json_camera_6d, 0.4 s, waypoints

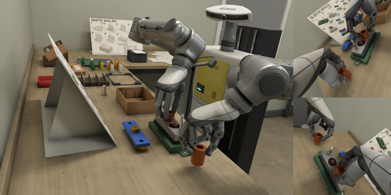R 71 48 778, -8 93 35, -63 22 -74, 34, tips 14 25 134, 25 74 135, 7 76 135, -11 43 71. L 134 131 627, -7 93 35, 99 12 -12, 27, tips 15 -28 134, 25 -70 135, 7 -71 135, -11 -47 60. Base. Camera 388, 8 -93 -35
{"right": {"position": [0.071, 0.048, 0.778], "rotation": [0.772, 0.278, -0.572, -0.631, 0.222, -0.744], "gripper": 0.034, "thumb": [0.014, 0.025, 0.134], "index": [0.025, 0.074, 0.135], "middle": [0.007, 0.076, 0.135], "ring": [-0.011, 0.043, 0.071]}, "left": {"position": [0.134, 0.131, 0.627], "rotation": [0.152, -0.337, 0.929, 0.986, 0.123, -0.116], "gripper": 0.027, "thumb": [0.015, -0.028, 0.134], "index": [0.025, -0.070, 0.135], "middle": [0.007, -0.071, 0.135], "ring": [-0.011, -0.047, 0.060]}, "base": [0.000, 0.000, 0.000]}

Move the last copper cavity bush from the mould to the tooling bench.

{"right": {"position": [0.071, 0.052, 0.780], "rotation": [0.772, 0.277, -0.572, -0.630, 0.221, -0.744], "gripper": 0.026, "thumb": [0.015, 0.028, 0.134], "index": [0.026, 0.072, 0.135], "middle": [0.007, 0.068, 0.135], "ring": [-0.011, 0.043, 0.071]}, "left": {"position": [0.132, 0.148, 0.634], "rotation": [0.151, -0.335, 0.930, 0.985, 0.125, -0.115], "gripper": 0.012, "thumb": [0.016, -0.045, 0.130], "index": [0.024, -0.062, 0.133], "middle": [0.006, -0.064, 0.133], "ring": [-0.011, -0.046, 0.060]}, "base": [0.000, 0.000, 0.000]}
